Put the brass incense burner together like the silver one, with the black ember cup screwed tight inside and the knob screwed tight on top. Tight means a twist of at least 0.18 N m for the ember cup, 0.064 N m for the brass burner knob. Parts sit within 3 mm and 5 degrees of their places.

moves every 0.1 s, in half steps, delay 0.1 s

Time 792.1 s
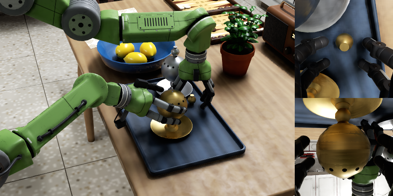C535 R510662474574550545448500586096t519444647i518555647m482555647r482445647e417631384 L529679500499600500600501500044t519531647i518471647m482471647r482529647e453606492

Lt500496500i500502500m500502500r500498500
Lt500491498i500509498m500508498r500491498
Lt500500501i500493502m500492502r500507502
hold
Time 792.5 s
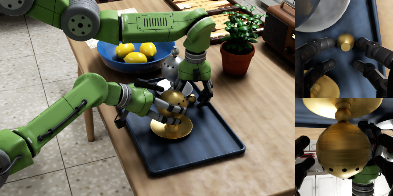C535 R509662474574550545448500586096t519444647i518555647m482555647r482445647e417631384 L529679500500600500600500499029t519524646i518480645m482480645r482520645e453606492

Rt500507500i500495500m500496500r500505500 Lt500498501i500502501m500501501r500498501
Rt500513500i500489500m500490500r500510500 Li500504501m500503501r500497501
Ri500488500m500489500r500511500 Lt500495500
Rt500499500i500497500m500498500r500502500 Lt500495500i500504500m500504500r500496500
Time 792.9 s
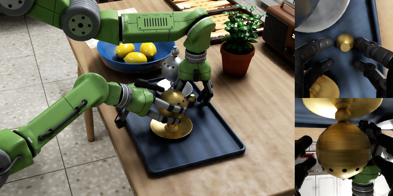C535 R510662474574550545448500586085t519450647i518551647m482552647r482449647e417631384 L529679500500600500600500499026t519522646i518480646m482479646r482520646e453606492

Rt500506500i500487500m500487500r500513500 Lt500499500i500502500m500501500r500499500
Rt500517498i500473496m500473496r500528496 Lt500492497i500514495m500513495r500487495
R498500499t500527495i500462491m500462491r500538491 Lt500484493i500525489m500523490r500477490
R500502500t500520496i500470493m500468493r500533493 Lt500482492i500527487m500524489r500476489
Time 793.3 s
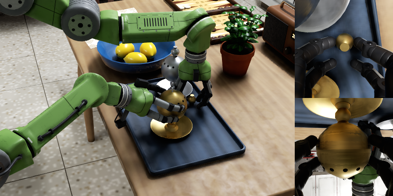C535 R510662474574550545448500586069t519457647i518541647m482543647r482456647e417631384 L529679500500600500600500499022t519520647i518482647m482483646r482516646e453606492

R500506500t500512499i500482497m500480497r500521497 L498486499t500482493i500525489m500515494r500485494
R498508499t499503500i500493499m500492499r500509499 L498462499t500484494i500523490m500509496r500491496
Rt499499500i500498500m500497500r500504500 L497442495500488500500t500486495i500521492m500507497r500493497
Rt499498500i500501500m500499500r500502500 L494438492500470500500t500488496i500518493m500505498r500495498
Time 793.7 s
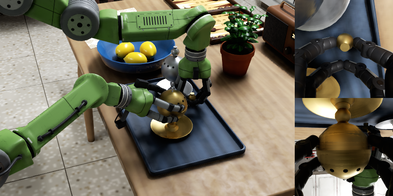C535 R510662474575549545448500586067t519457646i518541647m482543647r482457647e417631384 L529676500500600500600500499019t519519646i518483646m482494642r482505642e453606492

R498508499499500502500t500498500i500502500m500500501r500501500 L490438484500444500500t500489496i500516494m500504499r500496499
L487442480500420500500t500490497i500515495m500502500r500498500
Rt500502500i500497500m500495500r500506500 L485444475500404500500t500491497i500513496m500501500r500499500
Rt500506500i500492500m500489499r500511500 L483446472499398502500i500512496m500501500
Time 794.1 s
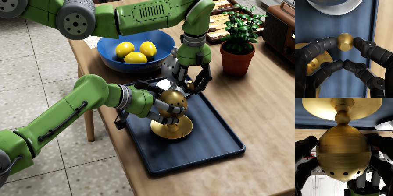C535 R510663474574550545448500586072t518455646i518542647m482546647r482454647e417631384 L527664498501600500594499534020t519519646i518483646m482493643r482506643e450605491

R498500499t500508500i500488499m500485499r500515499 L483446472499398502500t500492497i500511496m500499500r500501500
Rt500506500i500491499m500487499r500513499 L483446474499396502500t500493498i500510497m500498501r500502501e497488491
Rt500502500i500496500m500492500r500509500 L481448471499398502500t500494498i500509497m500497501r500503501e495490488
Rt500499500i500499500m500495500r500506500 L479454466498398501500i500508497e493494488
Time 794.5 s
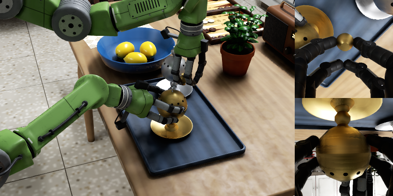C535 R510663474574550545448500586066t518458647i518539647m482545647r482455647e417631384 L525654493500600500556499583021t519519646i518483647m482492643r482507643e448605489

Rt500498500i500502500m500497500r500503500 L476462462500398500500t500494498
Rt500497500i500503500m500499500r500502500 L473466457500398500500t500495498
Rt500498500e501502502 L472472454499400502500t500494498e484490485
Rt500502500i500498500m500494500r500507500e502504501 L471476456498406501500i500509497e481476486
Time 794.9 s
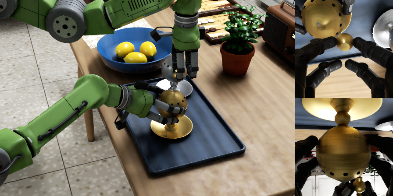C535 R510663474574550545448500586070t518456647i518541647m482546647r482454647e417630384 L520644485501600500479500598021t519520647i518482647m482490644r482509644e446605486

Rt500506499i500492499m500489499r500512499e502506501 L479484466499430502500t500492497i500510496m500502499r500498499e484476489
Rt500509500i500487499m500484499r500516499 L488492484499466502500
Rt500506500i500491499m500487499r500514499
Rt500501500i500496500m500492500r500509500 Li500512496r500498499
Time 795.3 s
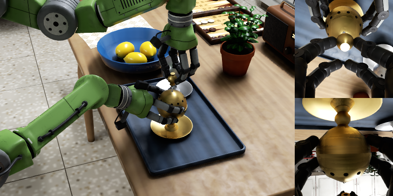C535 R509663474574550545448500586065t518458646i518539646m482545647r482455647e417631384 L516641479500600500436500577021t519519646i518483647m482491644r482508644e442601484

Rt500499500i500500501m500495500r500506500 Lt500492497m500502499
Rt500497500i500503500m500498500r500502500 L498504499
Rt500497500i500504500m500499500r500501500 L499514498
Rt500497500m500499500r500501500 L499520498
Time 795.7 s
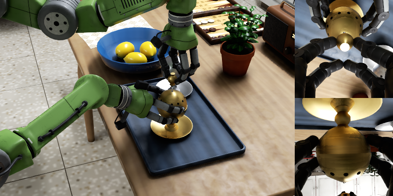C535 R509663474574550545448500586068t518457647i518541647m482546647r482455647e417631384 L516642479499600500436500577021t519519646i518483647m482492643r482507643e442601484

Rt500501500i500498500m500495500r500505500 L499518498
Rt500506500i500492500m500489500r500511500 L500514500
Rt500510500i500485499m500483499r500517499 L498512499
Ri500488499m500485499r500516499 L498510501
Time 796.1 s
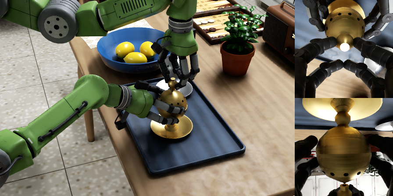C535 R510663474574550545448500586068t518457647i518541647m482546647r482455647e417631384 L516645478499600500436500577021t519519646i518482647m482492643r482507643e442604484

Rt500503499i500495499m500490499r500511499
Rt500500499i500499500m500494500r500507500 Lt500490497i500513496m500502499r500498499
Rt500498500i500501500m500497500r500504500 Lr500497499
Rt500497500i500503500m500498500r500502500 L499502496501526498500
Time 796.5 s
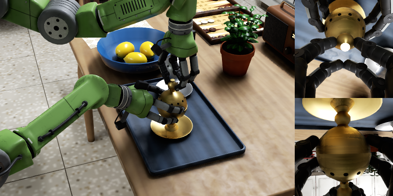C535 R510663474574550545448500586066t519458646i518540647m482545647r482455647e417631384 L516646478500600500436500577020t519519646i518483646m482493643r482507643e442604484

Rt500497500i500503500m500499500r500501500 L503502490501572498500
Rt500499500i500501500m500498500r500503500 L503504484500608500500
Rt500503500i500496500m500493500r500508500 L501504482502622501500t500491497i500512496m500501500r500499500
Rt500507500i500490499m500487499r500514499 L497504480502626501500
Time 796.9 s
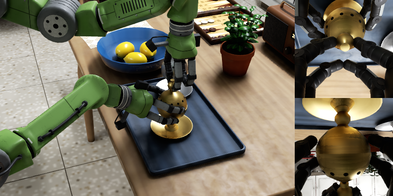C535 R510663474574550545448500586071t519455646i518542647m482546647r482454647e417631384 L517646476500600499483501599020t519519646i518483646m482493643r482506643e442603483

Rt500508500i500489499m500486499r500515499 L493502481500626500500
Rt500504500i500493499m500489499r500511499 L488502484500626500500t500492498i500511497r500500499
Rt499500500i500498500m500493500r500507500 L485504487501626498500m500501500r500501500
Rt500498500i500501500m500496500r500504500e498500499 L483504489500626500500m500499500e480480498
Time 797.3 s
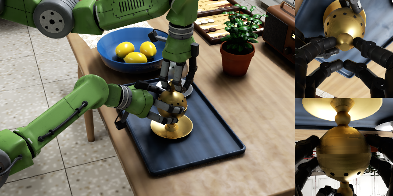C535 R510663474574550545448500586065t519458647i518539647m482545647r482455647e417631384 L516646473500600500565500576020t519519646i518482647m482492643r482507643e441599482

Rt500497500i500502500m500498500r500502500 L479504492500626500500t500493498i500511497
Rt500497500i500503500m500499500r500501500 L478504496500626500500t500494498i500510497m500498501r500501501
Ri500502500m500498500r500503500 L479504502500626500500i500509497m500498501r500502501
Rt500502500i500497500m500494500r500507500 L479504506500626500500t500495498
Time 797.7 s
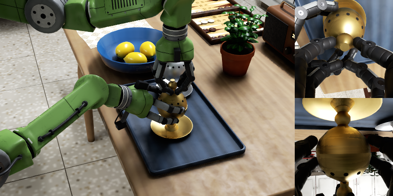C535 R510663474574550545448500586071t518455647i518542647m482546647r482454647e417631384 L512646471500600500600500499021t519519647i518482647m482491644r482508644e437595482

Rt500507499i500490499m500488499r500513499 L481504509500626500500
Rt500509500i500487499m500484499r500516499 L483504514500626500500m500499500r500501500
Rt500506500i500491499m500487499r500514499 L487502517500626500500t500494498i500511497m500501500r500499500e488500507
Rt500501500i500497500m500492500r500509500e500504500 L489502517500626500500t500492498i500512496m500503499r500497499e492510506
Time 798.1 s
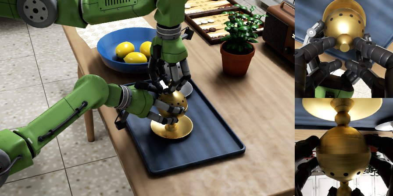C535 R510663474574550545448500586065t518458647i518539647m482545647r482455647e417631384 L509646473501600500563500423021t519519646i518482647m482490644r482509644e433592483

Rt500499500i500500499m500495500r500506500 L492502519502626501500t500491497i500513495m500504498r500496498e496508505
Rt500498500i500502500m500498500r500504500 L498502520502624501500e500500506
Rt500497500i500503500m500499500r500502500 L502502520501624502500t500492497i500512496m500501499r500499499e505496506
Ri500504500m500500501r500501500 L504502516499600502500i500511497r500500501
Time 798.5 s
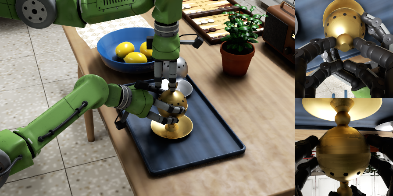C535 R510663474574550545448500586068t518457647i518541646m482545647r482454647e417631384 L508646477501600500481500402020t519519646i518483646m482493643r482507643e431593484

Rt500499500i500501500m500497500r500504500 L502502509500554500500
Rt500504500i500494500m500492500r500510500
Rt500509500i500487499m500485499r500516499
Rt500510499i500486498m500483498r500517498
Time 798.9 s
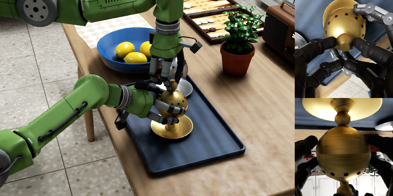C535 R510663474574550545448500586067t518457647i518540647m482545647r482455647e417631384 L509646478501600500449500414020t519519646i518483646m482493643r482507644e432592484

Rt500504499i500493499m500488499r500512499 L498504499t500496499i500506498
Rt500501500i500498500m500493500r500508500 Lt500501500i500501500
Rt500498500i500501500m500496500r500505500 L496502499499496502500i500499500m500499500r500501500
Rt500497500i500503500m500498500r500503500 L495502496499490502500t500501500i500498500m500498500r500502500
Rt500497500i500504500m500499500r500502500 L494502492500464500500t500502500i500498500m500497500r500503500
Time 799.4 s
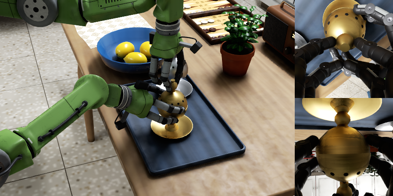C535 R510663474574550545448500586067t518457647i518540647m482545647r482454647e417631384 L508646478500600500451500413024t519521647i518481647m482492643r482508644e432593484

Rm500499500 L493500488500424500500t500503500i500498500m500496500r500504500
Rt500502500i500498500m500495500r500507500 L494498484500394500500i500496500m500496501r500504501
Rt500506500i500491500m500489500r500512500 L497498480500382500500t500501500i500497500
Rt500510500i500486499m500484499r500517499 L502498480500382500500m500493502r500509501
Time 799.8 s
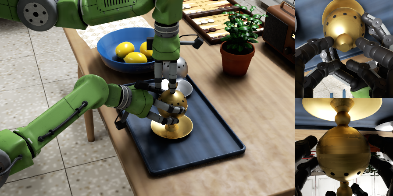C535 R510663474574550545448500586070t518456647i518541647m482546647r482454647e417631384 L508647476500600500504500400030t519524647i518478647m482488643r482512644e432595484

Rt500506500i500490499m500486499r500515499 L507498483500382500500m500491503r500509502
Rt500502500i500496500m500491500r500510500 L510500486500382500500m500491503r500509502
Rt500499500i500499500m500495500r500506500 L512500487500382500500
Rt500498500i500502500m500497500r500504500 L514498489500380500500m500497501
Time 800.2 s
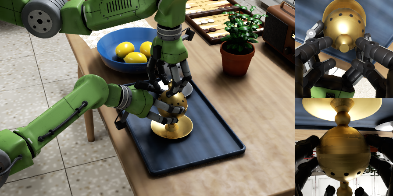C535 R510663474574550545448500586065t519458647i518539647m482545647r482455647e417631384 L509647472500600500577500436031t519524647i518476647m482479646r482521646e434599482

Rt500497500i500503500m500499500r500502500 L516498494500380500500m500498500r500502500
Rt500497500i500504500m500499500r500502500 L517498499500382500500
Rt500499500i500500499m500496500r500505500 L516498501500382500500
Rt500504499i500494499m500491499r500510499 L515498505501382498500
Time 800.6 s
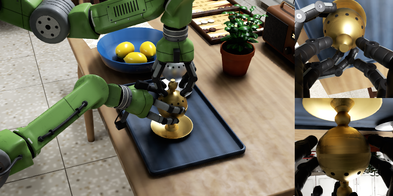C535 R510663474574550545448500586072t519455647i518542647m482546647r482454647e417631384 L513647471500600500599500515031t519524647i518476647m482477646r482523647e439602481

Rt500509500i500487499m500484499r500516499 L514498510501382498500
Rt500509499i500487499m500484498r500517498 L511498512500382500500
Rt500499500i500504501m500498500r500502500 L510498516500382500500
Ri500506501m500498500r500503500 L506500516500382500500
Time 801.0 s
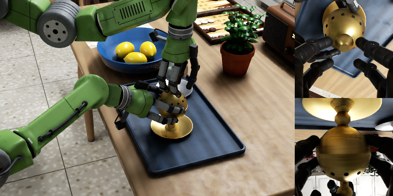C535 R510663474574550545448500586064t519459647i518539646m482545647r482455647e417631384 L516647473500600500555500583031t519524647i518476647m482477646r482523647e442605482

Rt500498500i500506500m500497500 L503500520500380500500e506510508
Ri500503500m500496500r500504500 L499498518500380500500e500504506
Ri500500499m500495500r500505500 L495498517500382500500e496502507
Ri500499500 L489498516501382498500e494500507
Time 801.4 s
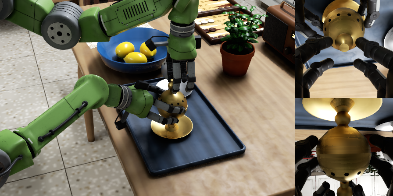C535 R510663474574550545448500586072t519457646i518544647m482546647r482454647e417631384 L517647477500600500474500597031t519524647i518476647m482477646r482523647e444607483

Rt500501500i500499500m500494500r500506500e501498502 L487498515501382498500e488498507
L484498512500382500500e488498507
Rm500493500r500507500e502502501 L483500509500382500500e486498504
L482498505500380500500e484498504
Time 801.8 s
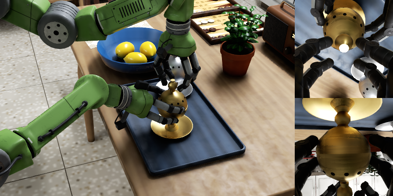C535 R510663474574550545448500586071t519457647i518543647m482545647r482454647e417631384 L514647480500600500411500546031t519524647i518476647m482477646r482523647e441607484

Rm500492500r500508500e500500500 L479500502500380500500e480498503
L484498499500406500500e487500502
Rm500492499r500509499 L490500499500452500500e496502501
Rm500491499 L496498499500486500500e500500500
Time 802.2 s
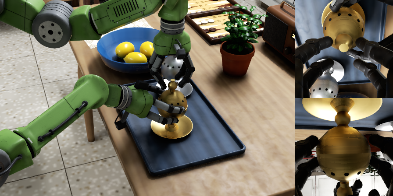C535 R510663474574550545448500586071t519457647i518543647m482545647r482455647e417631384 L511647480500600500403500476031t519524647i518476647m482477646r482523647e438607485

hold
Rr500510500
Rm500490500 L498500499t500495500i500506500m500505500r500495500
hold
Rm500489500r500511500 L500498500500504500500t500495500r500495500
